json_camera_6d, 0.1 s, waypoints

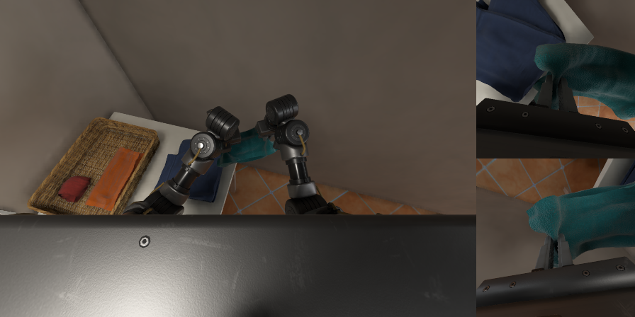R 116 -86 735, -5 28 96, -96 25 -12, 9. L -54 -41 712, -5 28 96, 96 -24 12, 12. Base. Head 0 63. Camera 818, 0 -45 -89
{"right": {"position": [0.116, -0.086, 0.735], "rotation": [0.272, 0.928, -0.254, -0.961, 0.248, -0.124], "gripper": 0.009}, "left": {"position": [-0.054, -0.041, 0.712], "rotation": [-0.264, -0.931, 0.253, 0.963, -0.240, 0.122], "gripper": 0.012}, "base": [0.000, 0.000, 0.000], "head": [0.000, 1.099]}

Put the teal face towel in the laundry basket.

{"right": {"position": [0.115, -0.086, 0.733], "rotation": [0.275, 0.927, -0.253, -0.960, 0.252, -0.121], "gripper": 0.007}, "left": {"position": [-0.056, -0.040, 0.710], "rotation": [-0.270, -0.928, 0.255, 0.961, -0.246, 0.125], "gripper": 0.008}, "base": [0.004, 0.000, 0.041], "head": [-0.002, 1.098]}
